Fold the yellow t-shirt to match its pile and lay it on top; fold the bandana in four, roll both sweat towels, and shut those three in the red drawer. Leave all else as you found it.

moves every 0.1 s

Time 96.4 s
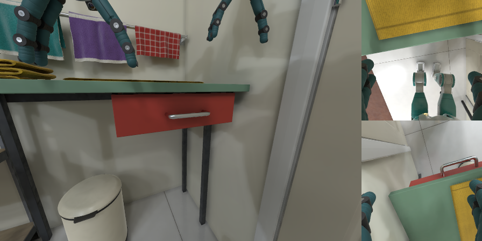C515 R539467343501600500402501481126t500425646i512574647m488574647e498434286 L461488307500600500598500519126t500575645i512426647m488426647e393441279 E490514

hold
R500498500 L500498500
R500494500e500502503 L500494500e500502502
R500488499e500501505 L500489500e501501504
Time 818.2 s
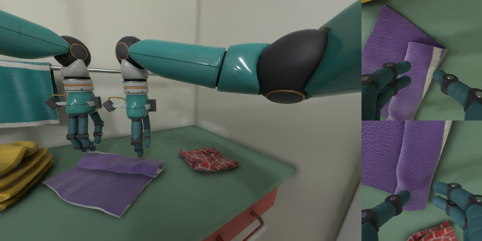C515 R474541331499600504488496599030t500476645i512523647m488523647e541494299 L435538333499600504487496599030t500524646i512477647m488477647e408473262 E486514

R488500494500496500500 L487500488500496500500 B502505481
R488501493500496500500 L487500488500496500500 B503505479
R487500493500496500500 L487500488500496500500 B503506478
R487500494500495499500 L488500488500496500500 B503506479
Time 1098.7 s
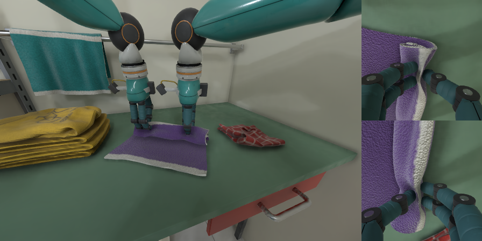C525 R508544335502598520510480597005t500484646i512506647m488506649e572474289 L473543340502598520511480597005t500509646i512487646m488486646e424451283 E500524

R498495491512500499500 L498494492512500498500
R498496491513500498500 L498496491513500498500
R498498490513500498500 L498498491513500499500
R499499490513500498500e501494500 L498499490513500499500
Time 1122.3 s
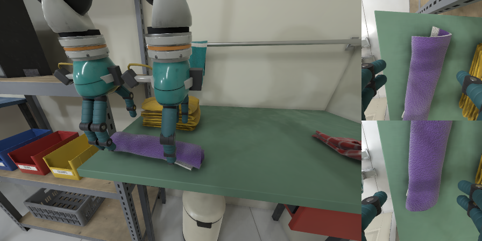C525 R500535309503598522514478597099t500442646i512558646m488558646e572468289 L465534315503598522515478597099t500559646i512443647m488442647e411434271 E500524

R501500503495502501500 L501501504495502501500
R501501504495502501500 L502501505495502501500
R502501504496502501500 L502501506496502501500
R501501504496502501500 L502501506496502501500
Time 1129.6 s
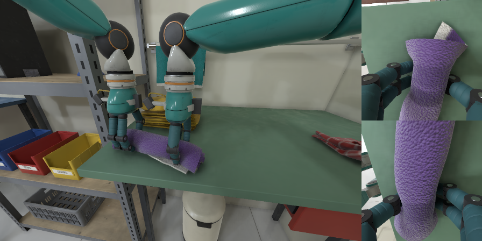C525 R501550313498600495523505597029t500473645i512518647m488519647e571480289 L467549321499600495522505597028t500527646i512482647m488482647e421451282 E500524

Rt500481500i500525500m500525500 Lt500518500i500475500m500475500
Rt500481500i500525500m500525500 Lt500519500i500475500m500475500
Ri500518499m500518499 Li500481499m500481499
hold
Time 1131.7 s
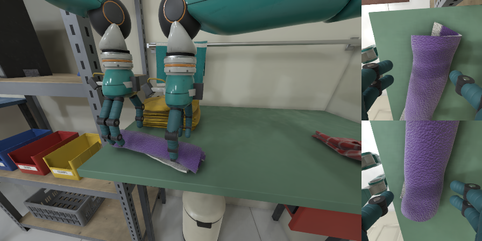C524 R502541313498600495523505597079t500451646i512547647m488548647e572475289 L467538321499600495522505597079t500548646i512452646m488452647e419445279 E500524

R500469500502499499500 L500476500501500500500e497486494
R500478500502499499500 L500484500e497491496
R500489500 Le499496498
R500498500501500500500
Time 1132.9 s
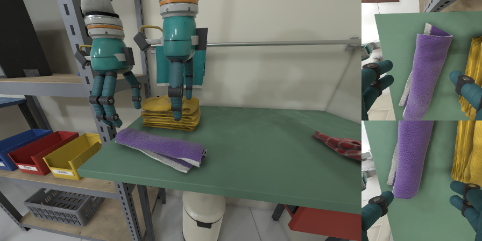C524 R503519320502598519516481597079t500451646i512547647m488548647e573461289 L468526321501600508521492597079t500548646i512452646m488452647e415436274 E500524

R504477522511498498500e501483497 L502492500506500498500
R504477523510498499500e501483497 L502493500505500499500
R504477523510497499500 L502492500505499499500
R505480523510497498500 L502493500505499499500e499491495
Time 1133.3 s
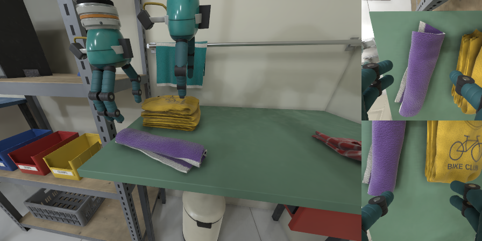C524 R505509331503594534512466593079t500451646i512547647m488548647e574454287 L468522321503599516520483597079t500548646i512452646m488452647e413433272 E500524

R505480524510497498500 L502493500506500499500e499490494
R505480525510497498500 L503493500506500498500
R505480526511497499500 L502492501505499498500
R505482526511498499500 L502492501506499499500
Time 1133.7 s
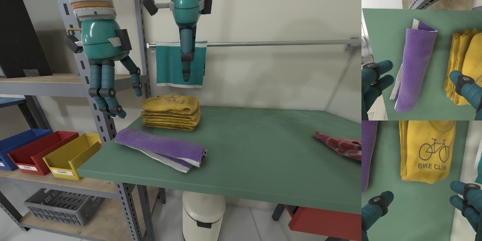C524 R507500342503587549506451587079t500451646i512547647m488548647e574450287 L470519321505597525519475595079t500548646i512452646m488452647e412429269 E500524

R506483527510498500500 L502492501506499499500
R506484527510498500500 L503492501506499499500
R506485527509498500500 L504493501506499499500
R506485528509498500500 L504494501505499499500
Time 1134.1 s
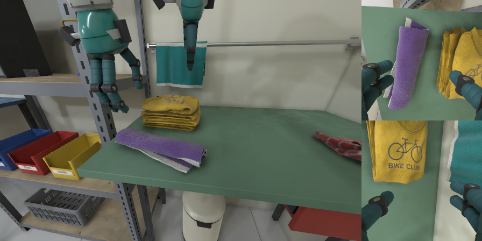C525 R509492354502579561504439579079t500451646i512547647m488548647e575449286 L471516322506594534517466592079t500548646i512452646m488452647e412426267 E500524

R506486529509498500500e501497499 L503493502505498499500
R506488529509498500500e500497499 L503493502505499499500
R507488529508498500500 L503494502505499499500
R507488529508498500500 L503494502505499499500
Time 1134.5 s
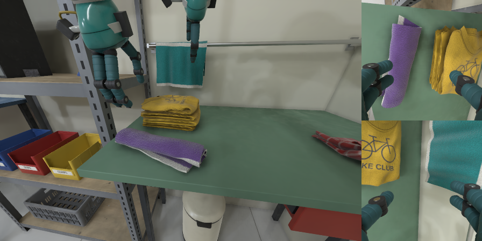C525 R512486367500571570502430571079t500451646i512547647m488548647e574449286 L472513323507591541514458590079t500548646i512452646m488452647e412425266 E500524

R507489530508498500500 L503495502505499499500e504493497
R506490530508498500500 L504494503505499499500e505494498
R507490530507498500500 L504494502505499499500
R507490530507498500500 L503494502505499499500
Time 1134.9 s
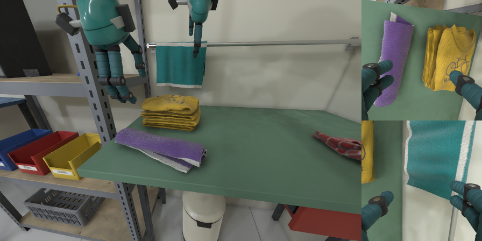C525 R515481381498563578499422563079t500451646i512547647m488548647e572450287 L474510324507587548513451586079t500548646i512452646m488452647e413422265 E500524

R507490530508498500500 L503495503505499499500
R507491530508499500500 L504495503504499499500
R507491531507499500500 L504495502504499500500
R507491531507498500500 L504495502505499500500
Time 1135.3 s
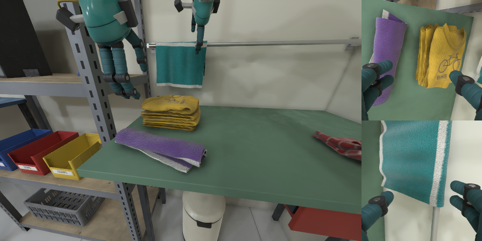C525 R518477394497554584498416554079t500451646i512547647m488548647e567453288 L475508326507584554511445583079t500548646i512452646m488452647e414421265 E500524

R506494523506499500500 L503496502
R503497511 L501498502501500499500
hold
hold
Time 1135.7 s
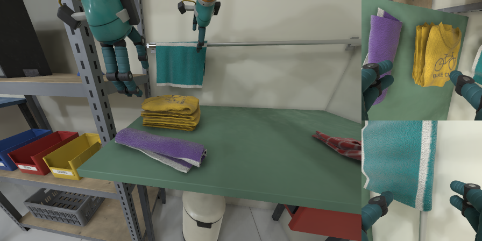C525 R520475401496550586498413550079t500451646i512547647m488548647e563455288 L476507327507582557510443581079t500548646i512452646m488452647e414421265 E500524

hold
hold
R501504502
R502508504
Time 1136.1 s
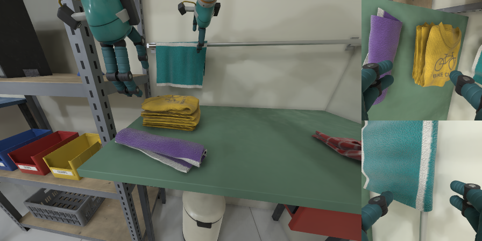C525 R520476401496550587498413550079t500451646i512547647m488548647e563455288 L476507327507582557510443581079t500548646i512452646m488452647e414421265 E500524

R503510504
R503509503
R502509502
R500510501e501501500
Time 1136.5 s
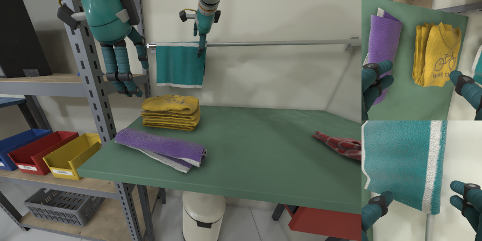C525 R521481402496550587498413550079t500451646i512547647m488548647e563457289 L476507327507582557510443581079t500548646i512452646m488452647e414421265 E500524

R500510500e502501500
R501509500
R500506500
R499503500500499500500
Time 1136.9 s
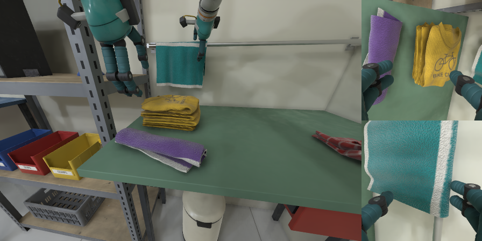C525 R521484403496550587498413550079t500451646i512547647m488548647e563458289 L476507327507582557510443581079t500548646i512452646m488452647e414421265 E500524

hold
hold
R501500502
R501500503
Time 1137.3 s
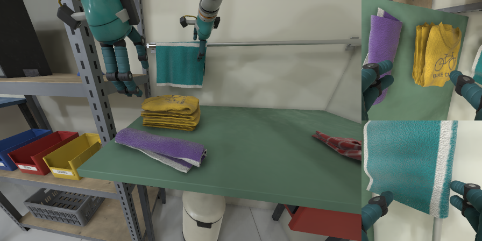C525 R521484403495550587497413550079t500451646i512547647m488548647e563458289 L476507327507582557510443581079t500548646i512452646m488452647e414421265 E500524

R500500504
R500501504
R500502502
R500504501
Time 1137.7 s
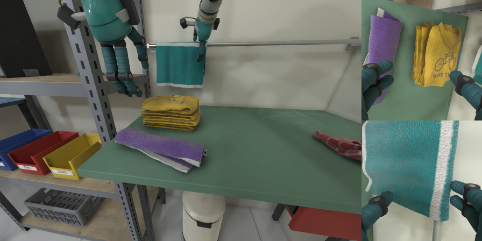C525 R521484404495550587497413550079t500451646i512547647m488548647e561459289 L476507327507582557510443581079t500548646i512452646m488452647e414421265 E500524

hold
R500501500
hold
hold
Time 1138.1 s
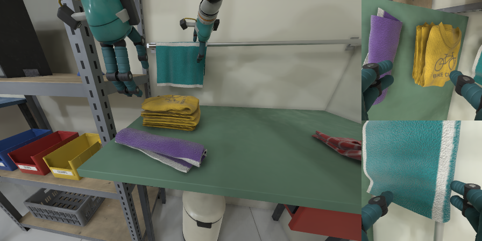C525 R521485404495550587497413550080t500451646i512548647m488549647e561460289 L476507327507582557510443581079t500548646i512452646m488452647e414421265 E500524

Rm500499500
hold
hold
hold
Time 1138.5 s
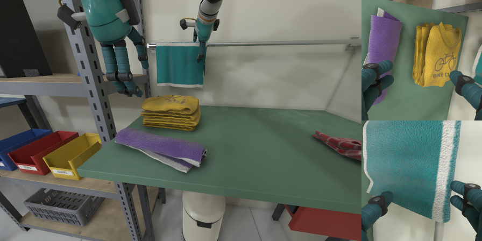C525 R521485404495550587497413550080t500451646i512548647m488549647e561460289 L476507327507582557510443581079t500548646i512452646m488452647e414421265 E500524

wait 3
Rm500498500
R503500500
R507501499
R510501498
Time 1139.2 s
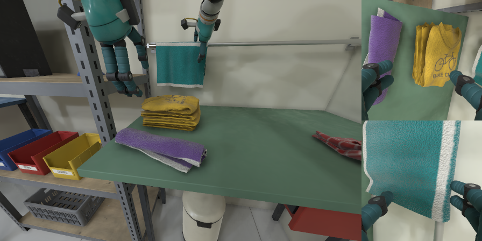C525 R522485404495550587497413550080t500451646i512548647m488548647e563460289 L476507327507582557510443581079t500548646i512452646m488452647e414421265 E500524

R511501499
R510501499
R510501499
R510501499
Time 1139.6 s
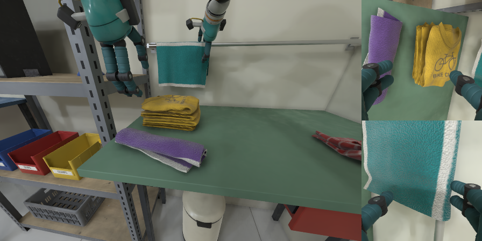C525 R527485404495550587497413550080t500451646i512548647m488548647e568459289 L476507327507582557510443581079t500548646i512452646m488452647e414421265 E500524

R511500499
R511500498
R510500498
R510501499
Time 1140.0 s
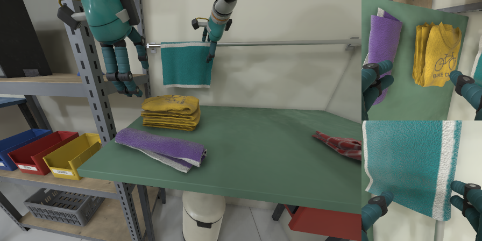C525 R531485403495550587497413550080t500451646i512548647m488549647e573459289 L476507327507582557510443581079t500548646i512452646m488452647e414421265 E500524

R510501499m500497500
R511500499
R510501499
R510501499
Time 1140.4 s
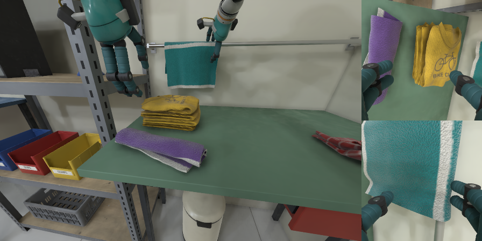C525 R536485402495550587497413550080t500451646i512548647m488548646e577459288 L476507327507582557510443581079t500548646i512452646m488452647e414421265 E500524

R510501499
R510500499e507496498
R511500499
R508500499
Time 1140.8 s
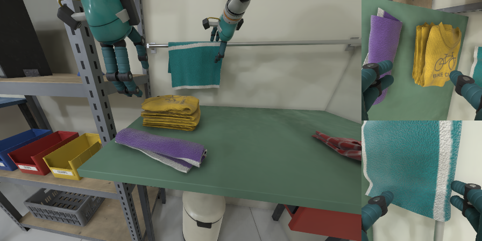C525 R540485402495549587497413549080t500451646i512548647m488548646e581459287 L476507327507582557510443581079t500548646i512452646m488452647e414421265 E500524

Rm500497500
hold
hold
hold
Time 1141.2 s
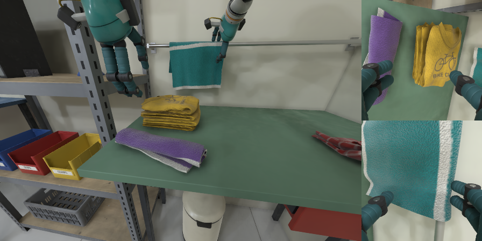C524 R541485402495550587497413549080t500451646i512548647m488548646e581459287 L476507327507582557510443581079t500548646i512452646m488452647e414421265 E500524

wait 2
L500499501501500500500
L502494510503500500500
L505488520505501499500
L506486525505502499500
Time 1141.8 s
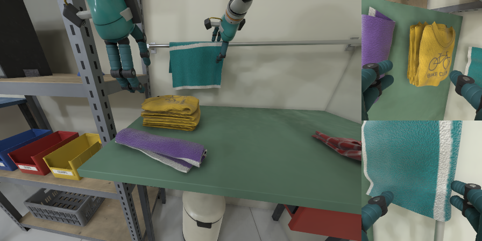C524 R541485402495550587497413550080t500451646i512548647m488548646e581459287 L477504331508580560510440579079t500548646i512452646m488452647e415422265 E500524

L506486525506502499500
Rm500496500 L506486525506502499500
L507487525506502499500e508500504
L507487526506502499500
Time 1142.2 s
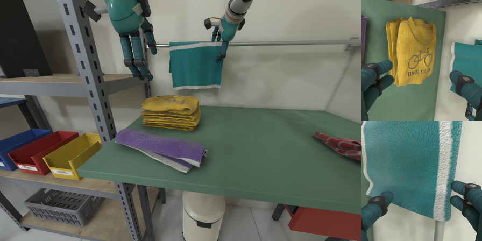C524 R541485402495550587497413550080t500451646i512548647m488548646e582459287 L479498342511574566512433573079t500548646i512452646m488452647e418422267 E500524

R501501500 L507488526506502499500
L508488526506502499500
L508489526506501499500
L508490526506501499500
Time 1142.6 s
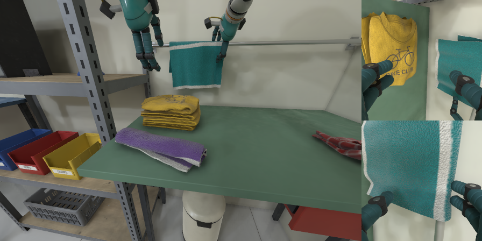C525 R541485402495550587497413549080t500451646i512548647m488548646e582458287 L483492354514568572513427567079t500548646i512452646m488452647e421424270 E500524

Rm500496501 L508491526505502498500
L509491526505502498500
L509490526505501499500
L509491527505501499500
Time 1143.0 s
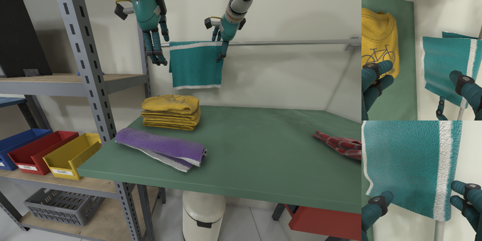C524 R541485402495550587497413549080t500451646i512548647m488548647e582458287 L486488366516562576513422561079t500548646i512452646m488452647e426427273 E500524

Rm500496500 L509491527505502499500e514507507
L509493527505502499500e515508507
L509492527505501498500
L509494527504501498500
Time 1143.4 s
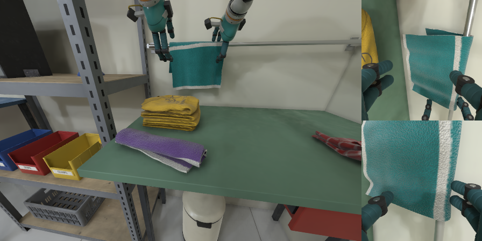C524 R541485402495550587497413549080t500451646i512548647m488548647e582459287 L490485378519557580513418555079t500548646i512452646m488452647e432431277 E500524

L510493527505502499500
L510493527505502499500
L509494525504501499500
L506496516503500499500
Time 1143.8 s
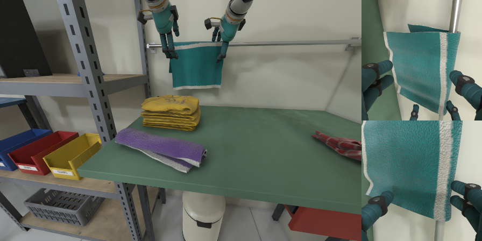C524 R541485402495549587497413549080t500451646i512548647m488548647e582459287 L494481389522551583513414550079t500548646i512452646m488452647e439438281 E500524

hold
hold
hold
Rm500495500 L500503506
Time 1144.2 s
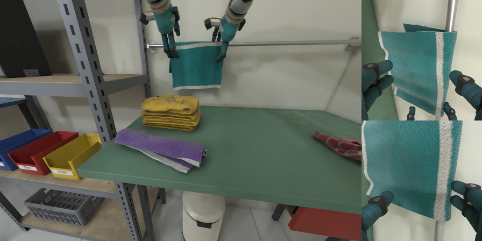C524 R541485402495549587497413549080t500451646i512548647m488548647e582459287 L495481391522550584513413548079t500548646i512452646m488452647e440439282 E500524

L501505512
L502506515
L502504515
L502505515
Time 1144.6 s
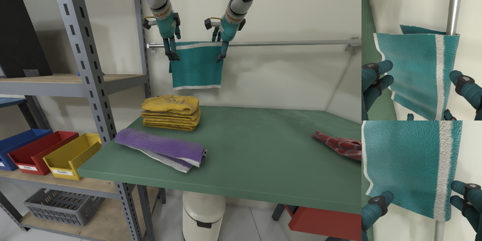C524 R541485402495550587497413549080t500451646i512548647m488548647e582459287 L496483396522550583513414549079t500548646i512452646m488452647e444446284 E500524

L501505514
L500504509
L500501503
hold
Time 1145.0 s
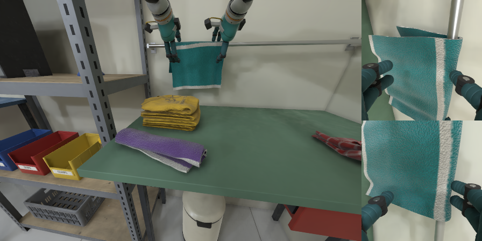C525 R541485402495549587497413549080t500451646i512548647m488548647e582459287 L496484400523550583513414549079t500548646i512452646m488452647e448451285 E500524

hold
hold
R498501500 L498500500 B500499499
R495501500 L496500499 B501498499
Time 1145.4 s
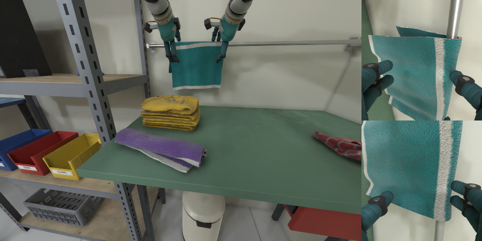C524 R541485402495550587497413549080t500451646i512548647m488548647e581459287 L495484400522550584513413548079t500548646i512452646m488452647e448451285 E500524

R492500499 L493500499 B502496498
R489500499 L490501498500499500500 B502494497
R487501499499499500500 L487500498 B502493495
R485501498500498500500m500495500 L486499496500499500500e487489497 B503492495
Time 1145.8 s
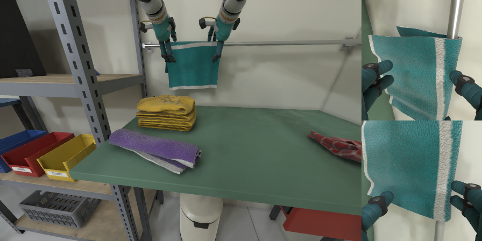C524 R536485401495550587497413550080t500451646i512548647m488548647e578459287 L490484399521550584512413548079t500548646i512452646m488452647e443449285 E500524

R482501498 L483499496e486488496 B504491494
R480501498500499500500 L480500496500499500500 B504489493
R478501497499498500500 L479501495500498500500 B504488492
R477501496 L477500494 B505487492
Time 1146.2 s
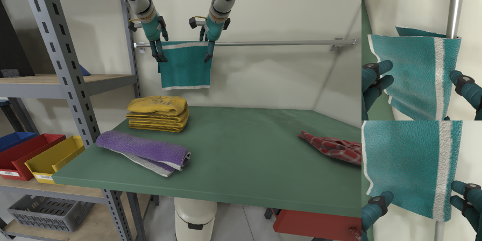C524 R527485400493550586495413550080t500451646i512548647m488548646e574459288 L482484396520550585511413548079t500548646i512452646m488452647e435444282 E500524

R475501496500498500500 L476500493500498500500 B505487492
R474501497500498500500 L473501494 B505486491
R472501496 L473500493499498500500 B506486491
R472500495499498500500e482497501 L472499492 B506485491
